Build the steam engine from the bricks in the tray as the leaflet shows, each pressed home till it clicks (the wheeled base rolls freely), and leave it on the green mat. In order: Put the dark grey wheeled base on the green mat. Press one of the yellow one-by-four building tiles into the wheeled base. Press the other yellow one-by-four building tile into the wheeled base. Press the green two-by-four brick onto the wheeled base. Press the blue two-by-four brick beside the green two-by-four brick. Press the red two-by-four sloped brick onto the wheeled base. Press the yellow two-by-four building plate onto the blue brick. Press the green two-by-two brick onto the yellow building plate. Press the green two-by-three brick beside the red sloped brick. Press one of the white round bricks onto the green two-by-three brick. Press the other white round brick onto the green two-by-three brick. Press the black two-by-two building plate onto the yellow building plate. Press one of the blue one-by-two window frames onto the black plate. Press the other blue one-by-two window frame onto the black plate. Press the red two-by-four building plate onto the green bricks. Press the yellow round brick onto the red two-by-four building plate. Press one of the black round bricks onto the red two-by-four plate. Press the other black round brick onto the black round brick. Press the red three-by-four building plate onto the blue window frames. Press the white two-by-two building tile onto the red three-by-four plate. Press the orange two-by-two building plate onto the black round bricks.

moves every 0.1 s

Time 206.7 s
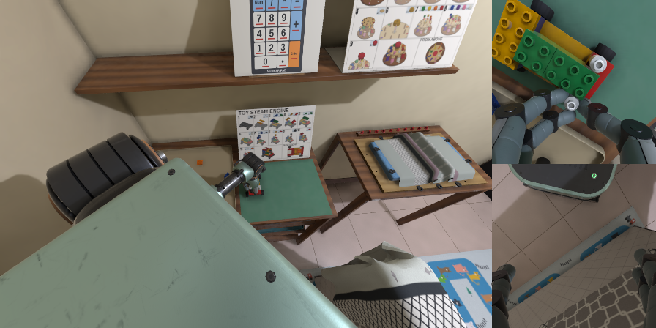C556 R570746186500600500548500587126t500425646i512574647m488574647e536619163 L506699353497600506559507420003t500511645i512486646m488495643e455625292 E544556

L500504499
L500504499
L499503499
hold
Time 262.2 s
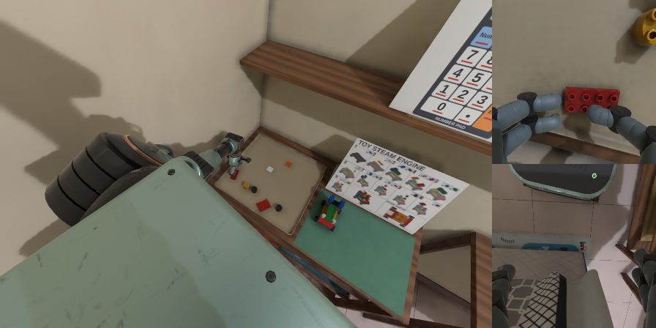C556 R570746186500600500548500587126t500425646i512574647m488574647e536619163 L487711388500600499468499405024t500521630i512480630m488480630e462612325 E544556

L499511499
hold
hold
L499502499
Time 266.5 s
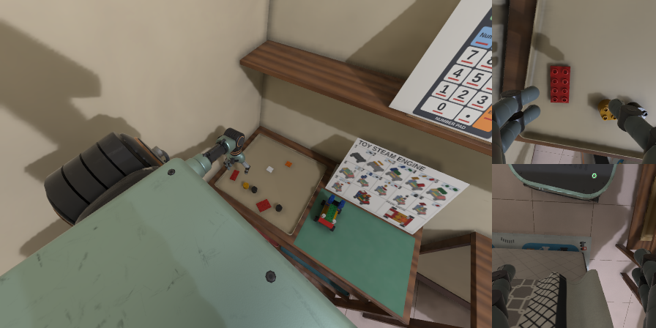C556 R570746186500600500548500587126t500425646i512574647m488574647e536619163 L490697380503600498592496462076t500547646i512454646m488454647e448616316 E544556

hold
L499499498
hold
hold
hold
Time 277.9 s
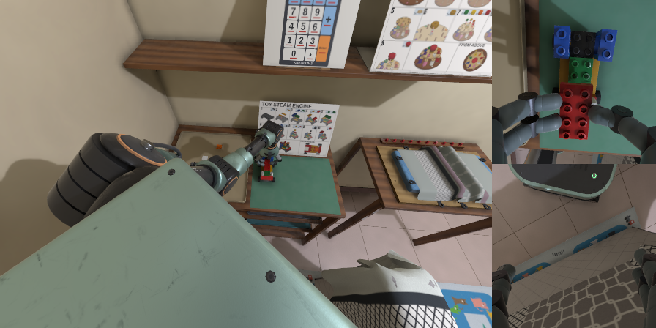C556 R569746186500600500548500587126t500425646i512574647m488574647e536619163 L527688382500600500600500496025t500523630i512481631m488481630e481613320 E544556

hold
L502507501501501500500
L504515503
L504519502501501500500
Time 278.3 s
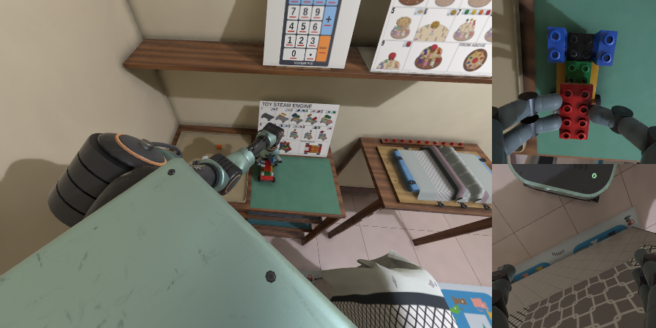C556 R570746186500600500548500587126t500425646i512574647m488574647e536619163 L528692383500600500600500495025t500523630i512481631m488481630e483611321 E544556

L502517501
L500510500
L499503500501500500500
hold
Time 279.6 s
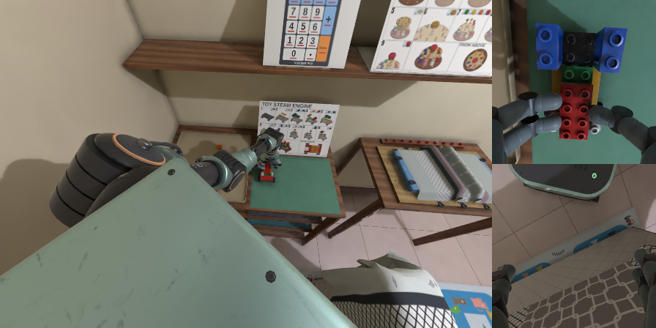C556 R569746186500600500548500587126t500425646i512574647m488574647e536619163 L529698383499600501600501495025t500523630i512481631m488480630e486609322 E544556

L500504499
L500505498
L499507498
L499508498
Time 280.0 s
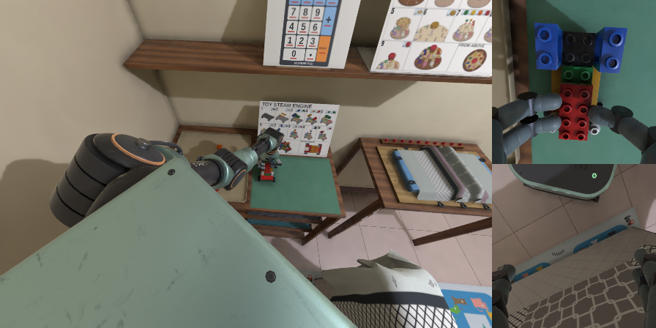C556 R570746186500600500548500587126t500425646i512574647m488574647e536619163 L529698384500600502600500495026t500522629i512480630m488480630e487608324 E544556

L499509497
L499510497t500492496m500506499
L499511497
L499512497t500493498m500508499
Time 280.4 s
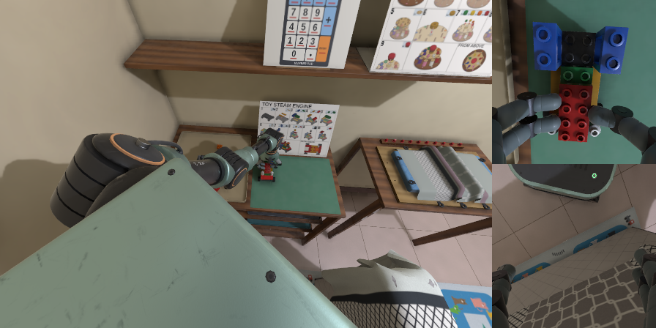C556 R570746187500600500548500587126t500425646i512574647m488574647e537619164 L529699384500600502600500495026t500522628i512480630m488480629e488607325 E544556

L499513497
L499513496
hold
L499513495
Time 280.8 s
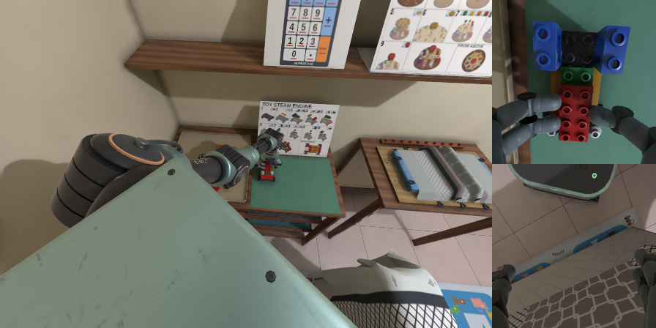C556 R570746187501600500548500587126t500425646i512574647m488574647e537619164 L530699385500600502600500495026t500523628i512480629m488480629e489606326 E544556

hold
hold
Lt500494499i500505500m500506500
L499509497t500497499i500503500m500503500
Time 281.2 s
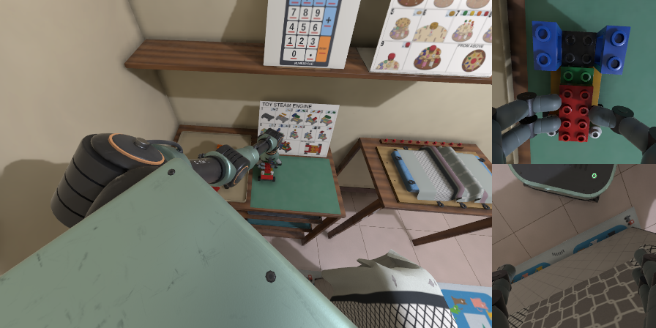C556 R570746187501600500548500587126t500425646i512574647m488574647e537619164 L530699385500600502600500495026t500523628i512480629m488480629e489606326 E544556

L499502498500500500500t500499500i500501500m500501500
L499499500t500502500i500499500m500499500
L500499500t500503500i500497500m500497500
Lt500505500i500496500m500496500
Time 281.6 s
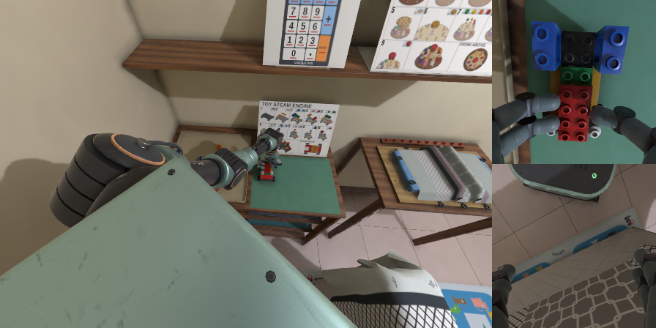C556 R569745186500600500548500587126t500425646i512574647m488574647e536619162 L529699384500600502600501495030t500525628i512478629m488478628e487608323 E544556

L499498498i500494501m500495501
Lt500503501i500494502m500495502
Li500496501
hold
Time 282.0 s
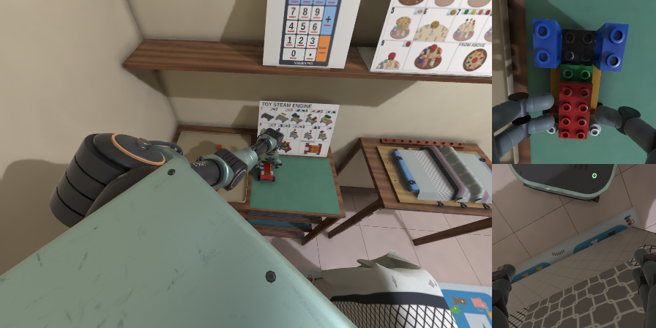C556 R569745186500600500548500587126t500425646i512574647m488574647e536619163 L529699384500600502600500495039t500529629i512472630m488473630e486608323 E544556

hold
hold
hold
L499492499
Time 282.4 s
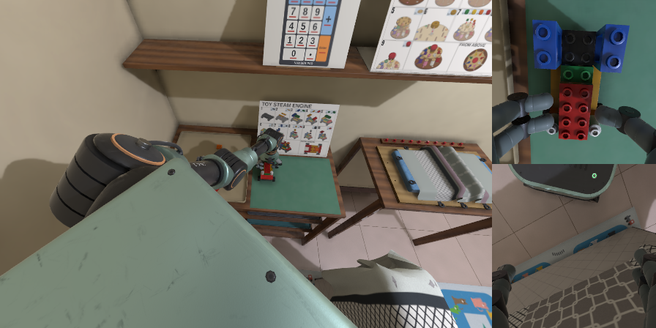C556 R569745186500600500548500587126t500425646i512574647m488574647e536619162 L529699384500600502600500495040t500529629i512472630m488473630e486608323 E544556

L499481499
L499472499
L499467500
L499474499
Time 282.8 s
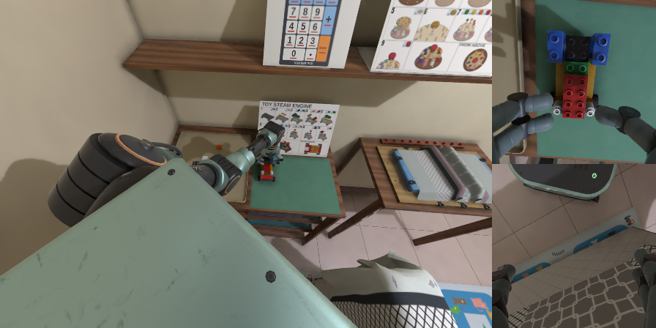C556 R569746186500600500548500587126t500425646i512574647m488574647e536619163 L529687384500600503600500495040t500529629i512472630m488473630e482612320 E544556

L499487499
hold
hold
Li500500501
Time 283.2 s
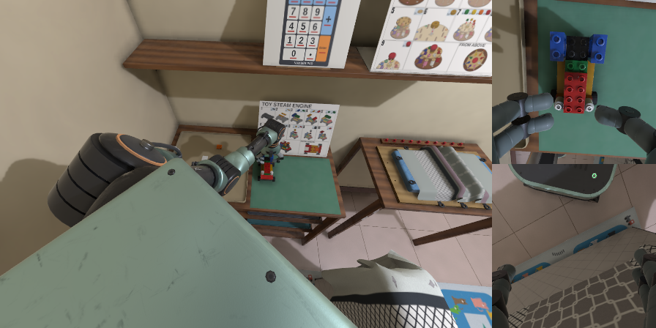C556 R569746186500600500548500587126t500425646i512574647m488574647e536619163 L529686384500600502600500495040t500529629i512472630m488473630e481612320 E544556

Lt500505506i500495506m500494506
Lt500518514i500481514m500480514
Lt500532516i500465515m500465515
Lt500537510i500462509m500462509
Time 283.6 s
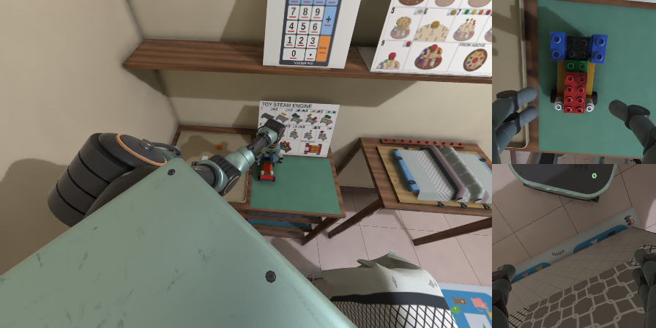C556 R569746186500600500548500587126t500425646i512574647m488574647e536619163 L529686384500600502600500495093t500554646i512444646m488444646e482612320 E544556

Lt500525503
Lt500514498i500489499
hold
Lt500503499i500499500m500499500
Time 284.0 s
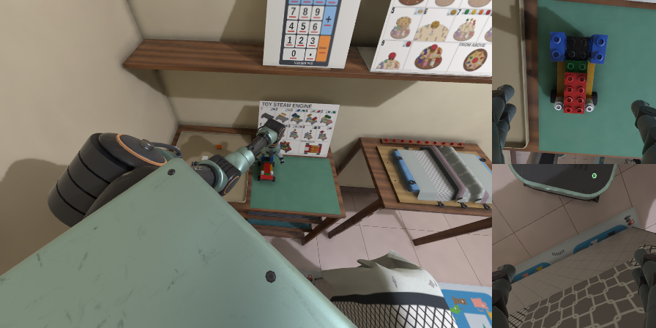C556 R569746186500600500548500587126t500425646i512574647m488574647e536619163 L529686384500600502600500495126t500574645i512427646m488426647e482612320 E544556

Lt500496500i500504500m500504500
L500497499t500487500i500512500m500512500
L500495499i500512500
L499495499t500491500i500511500m500510500
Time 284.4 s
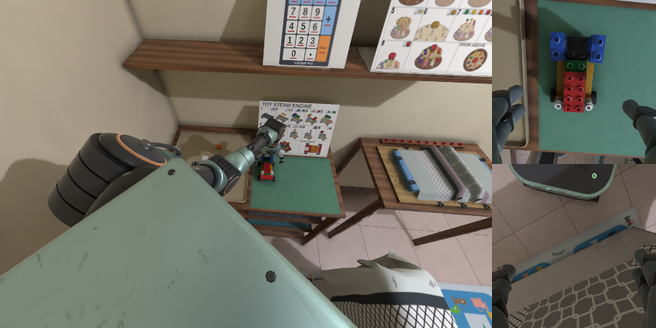C556 R569746186500600500548500587126t500425646i512574647m488574647e536619163 L529685384500600503600500495110t500563646i512437647m488437647e481612320 E544556

Lt500494500i500511500m500511500
Lt500495500i500511500m500511500
Lt500495500i500511500m500511500
Lt500494500i500511500m500511500
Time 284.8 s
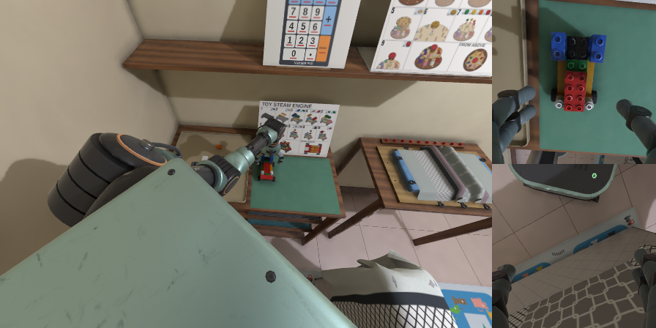C556 R569746186500600500548500587126t500425646i512574647m488574647e536619163 L529685384500600502600500495090t500557646i512450647m488449647e481612320 E544556

L500499500t500493500i500511500m500511500
Lt500492500i500512500m500511500
Lt500491500i500512500m500511500
Lt500491500i500511500m500512500
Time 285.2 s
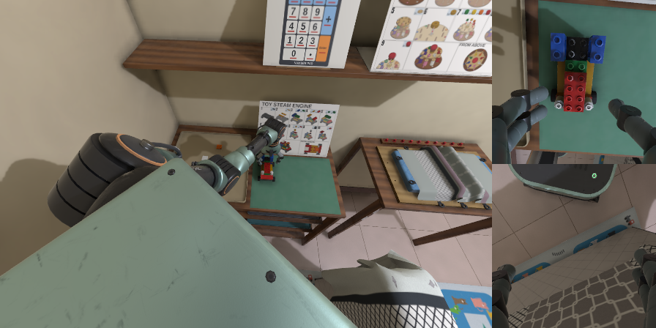C556 R569746186500600500548500587126t500425646i512574647m488574647e536619163 L529685384500600502600500495068t500547646i512464647m488462647e481612320 E544556

Lt500491500i500505500m500505500
Lt500491500i500504500m500506500
Lt500488500
Lt500498499i500504499m500504499
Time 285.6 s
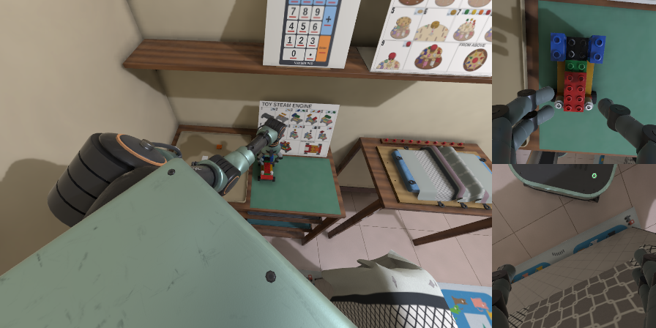C556 R569746186500600500548500587126t500425646i512574647m488574647e536619163 L529685384500600502600500495046t500534646i512471647m488471647e481612320 E544556

Lt500495499i500506499m500506499
L496498499t500499500i500501500m500501500
L486493497500498500500t500493499i500502499m500503499
L472491496500496500500t500497500i500497500m500497500
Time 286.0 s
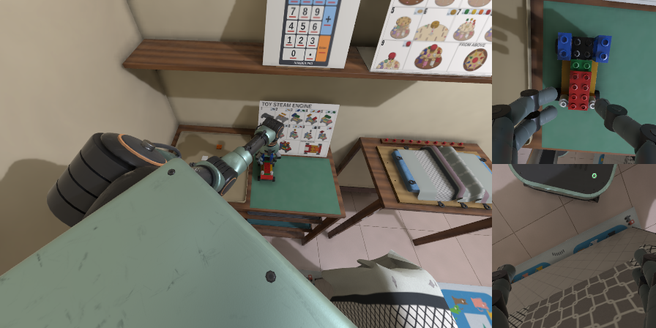C556 R569746186500600500548500587126t500425646i512574647m488574647e536619163 L525683383499600503600501497039t500530645i512474646m488474646e479613319 E544556

L456493493500494500500
L445497493500492500500
L438499492499489499500
L437500492499487499500
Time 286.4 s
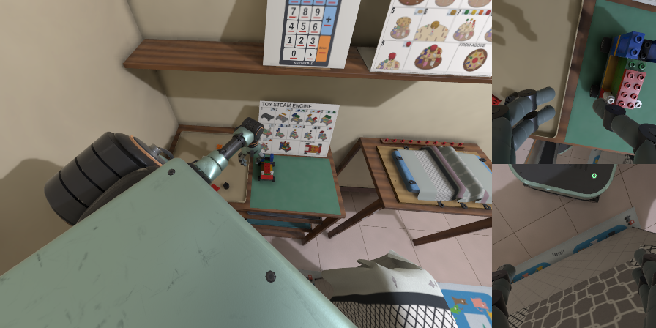C556 R569746186500600500548500587126t500425646i512574647m488574647e536619163 L503682381500600502600500510041t500530645i512471646m488471646e459617316 E544556

L437500492499487500500
L439500492499486500500
L440500492499485500500
L439501492499485500500
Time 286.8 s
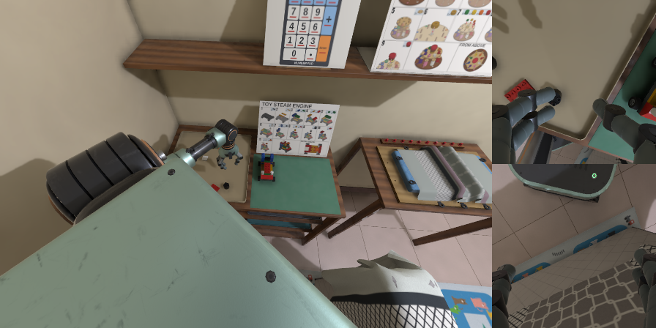C556 R570746186500600500548500587126t500425646i512574647m488574647e536619163 L478683377500600501596500530042t500530645i512471646m488471646e433612315 E544556

L439501492499485500500
L439502492500485499500
L438504491500485499500
L440506492499486500500
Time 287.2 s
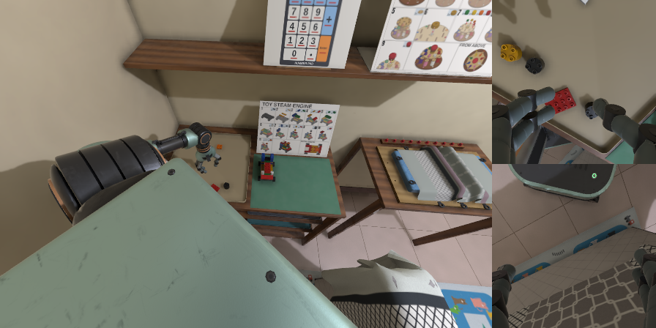C556 R570745186500600500548500587126t500425646i512574647m488574647e537619163 L454684374500600501587499549042t500530645i512471646m488471646e411596316 E544556

L440509492499487500500
L441512492499488500500
L446517493500490500500
L455520494500492500500
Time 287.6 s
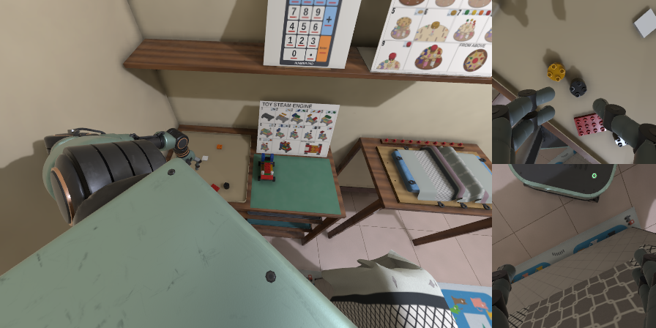C556 R570745186500600500548500587126t500425646i512574647m488574647e537619163 L431690372500600500578500562042t500530645i512471646m488471646e401582317 E544556

L470523495500494500500
L485520497500496500500
L495512499
L499503499
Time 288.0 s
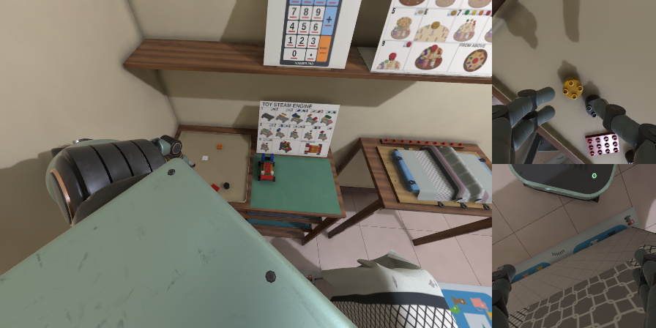C556 R570745186500600500548500587126t500425646i512574647m488574647e537619163 L424697371501600500575500566042t500530645i512471646m488471646e403588314 E544556

hold
hold
hold
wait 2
L501498499
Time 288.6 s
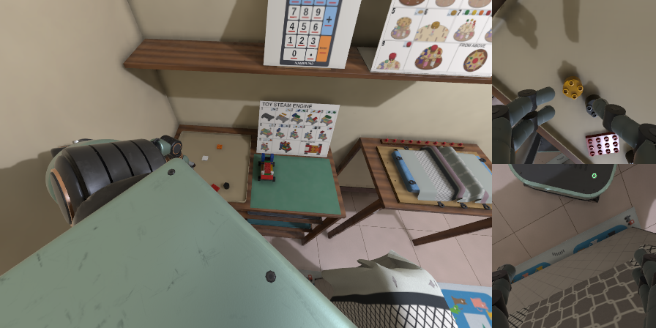C556 R570745186500600500548500587126t500425646i512574647m488574647e537619163 L425697371500600500575500566042t500530645i512471646m488471646e402588314 E544556

hold
L501499499
hold
hold
L500505500
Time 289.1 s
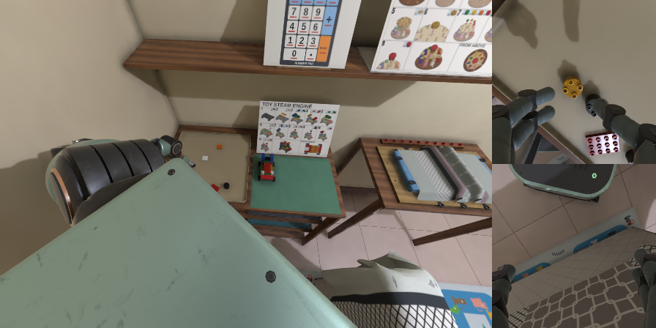C556 R570745186500600500548500587126t500425646i512574647m488574647e537619163 L425697371500600500575500566042t500530645i512471646m488471646e402588314 E544556

L501513499500499500500
L501521499
L501527499500499500500
L501526499500499501500
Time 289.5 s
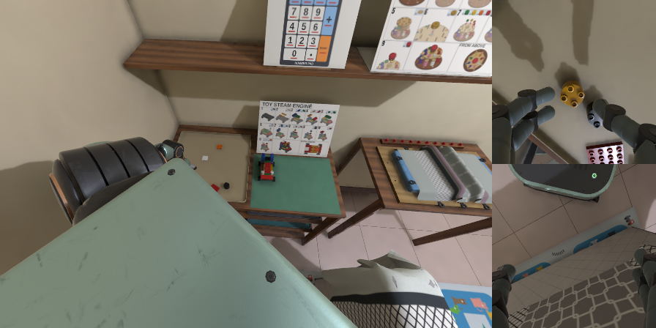C556 R570745186500600500548500587126t500425646i512574647m488574647e537619163 L425705371501600500574500567042t500530645i512471646m488471646e408596311 E544556

L501519499
L500510499
L500504499
hold
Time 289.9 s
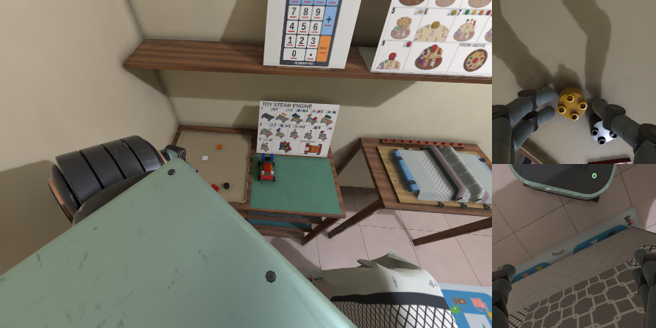C556 R570745186500600500548500587126t500425646i512574647m488574647e536619163 L425711370500600500574500567042t500530645i512471646m488471646e413602311 E544556

hold
Lt500499500i500501500m500501500
Lt500490500i500509500m500510500
Lt500489500i500511500m500511500
Lt500488500i500511500m500512500
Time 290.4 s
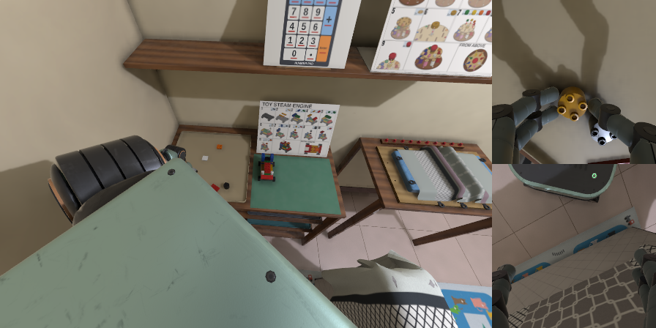C556 R570745186500600500548500587126t500425646i512574647m488574647e537619163 L425711371500600500574500567032t500524645i512476646m488476646e413602311 E544556

Lt500497499i500502499m500502499
Lt500487494i500508496m500509496
Lt500477489i500516493m500517493
Lt500475488i500519493m500519493
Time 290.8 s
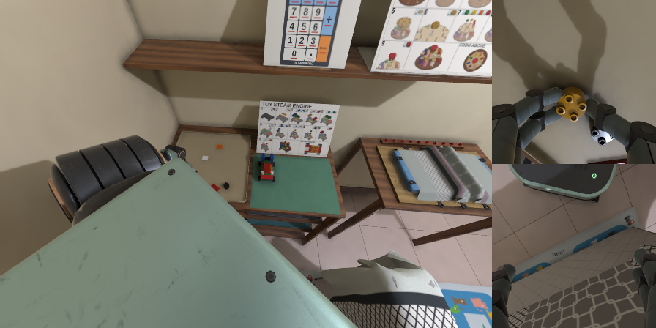C556 R570745186500600500548500587126t500425646i512574647m488574647e537619163 L425711371500600500574500567023t500519644i512479646m488480646e413601311 E544556

Lt500475488i500520493m500521492
L501490499
L501478500
L510464501500501500500
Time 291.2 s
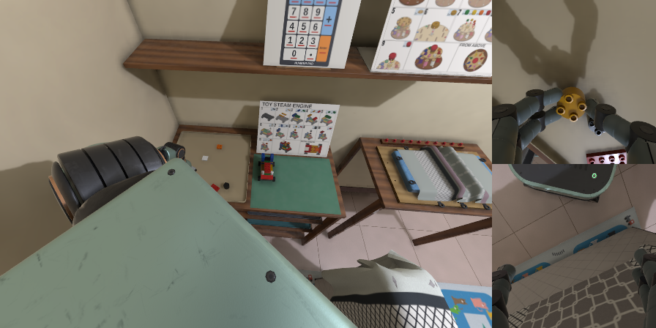C556 R570745186500600500548500587126t500425646i512574647m488574647e536619163 L425707371500600500574500567022t500519644i512480646m488480646e409598311 E544556

L524454503500502499500
L540455505500503499500
L553464506500504500500
L561475508500504500500
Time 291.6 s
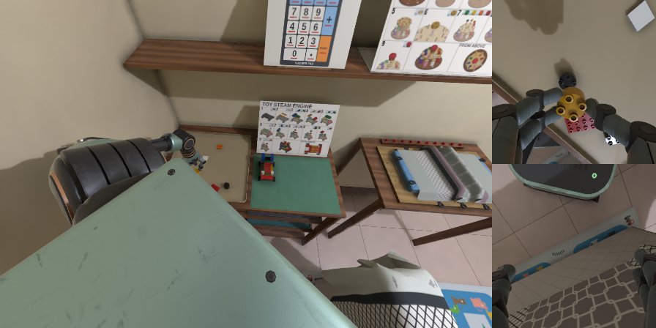C556 R570745186501600500548500587126t500425646i512574647m488574647e537619163 L442689373500600501577500563022t500519644i512480646m488480646e404589316 E544556

L566481510499505500500
L567486510499505500500
L567490509500505500500
L567493509500505500500
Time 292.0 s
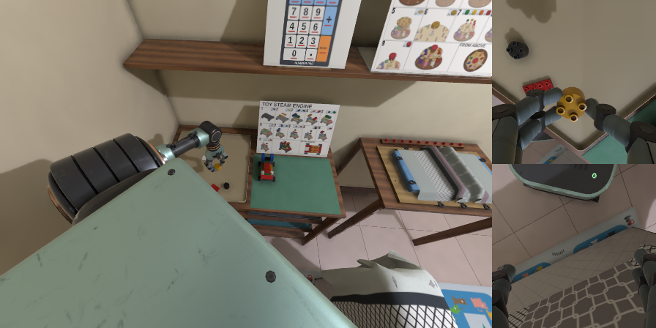C556 R570745186500600500548500587126t500425646i512574647m488574647e536619163 L469684377500600500581500558022t500519644i512480646m488480646e420604316 E544556

L566495509500505500500
L569496510500506500500
L567498509501506500500
L568499509501505500500
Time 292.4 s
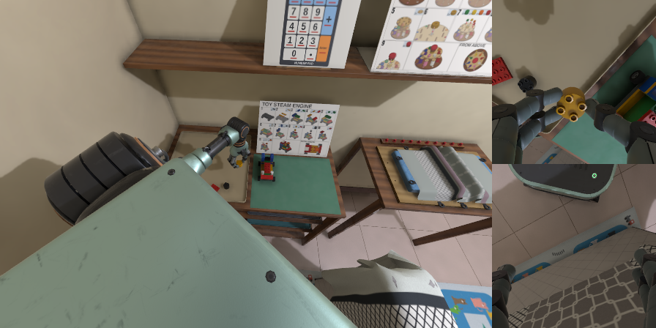C556 R570746186500600500548500587126t500425646i512574647m488574647e536619163 L496683381500600500586500551022t500519644i512480646m488480646e447615317 E544556

L566499509501504500500
L564498509500504500500
L559498508500504500500
L549499506
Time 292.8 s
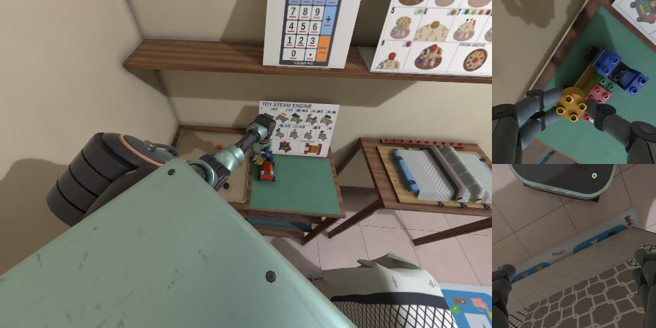C556 R569746186500600500548500587126t500425646i512574647m488574647e536619163 L519683385500600499588501547022t500519644i512480646m488480646e473613321 E544556

L537499504501502500500
L522499502
hold
hold
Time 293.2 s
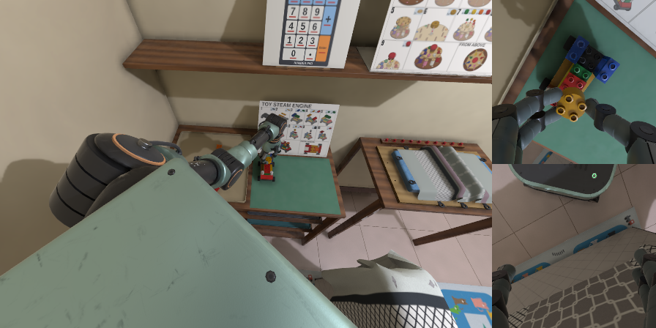C556 R569746186500600500548500587126t500425646i512574647m488574647e536619163 L530683386499600500589501545022t500519644i512480646m488480646e484609323 E544556

hold
hold
hold
L499499500
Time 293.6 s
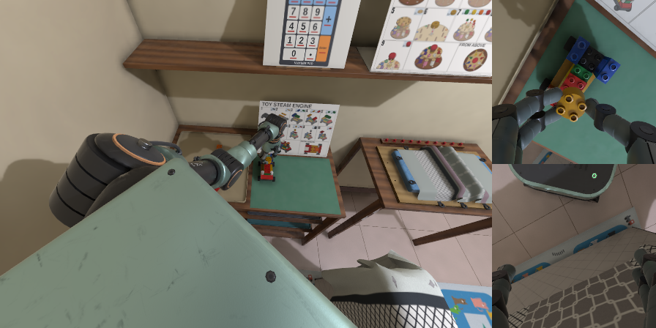C556 R569746186500600500548500587126t500425646i512574647m488574647e536619163 L530683386500600500589500546022t500519644i512480646m488480646e484609323 E544556

hold
L499499500
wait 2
L499507500499500501500
L500515501499501502500
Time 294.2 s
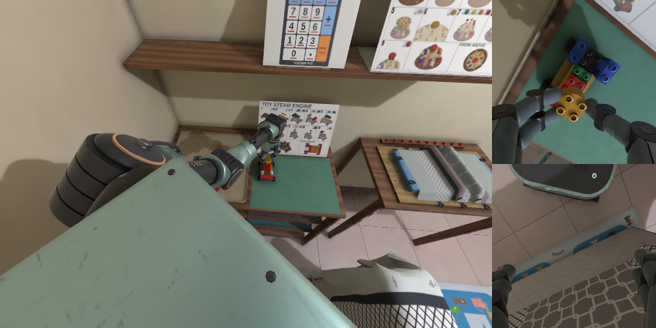C556 R569746186500600500548500587126t500425646i512574647m488574647e536619163 L530684387499600500589501546022t500519644i512480646m488480646e484608324 E544556

L500518501499501502500
L500515500
L499508499
hold
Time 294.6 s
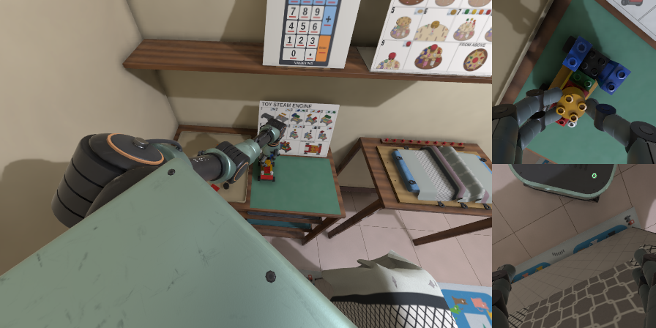C556 R569746186500600500548500587126t500425646i512574647m488574647e536619162 L530691387497600498589503545022t500519644i512480646m488480646e488605326 E544556

L499499499
hold
hold
L500499500
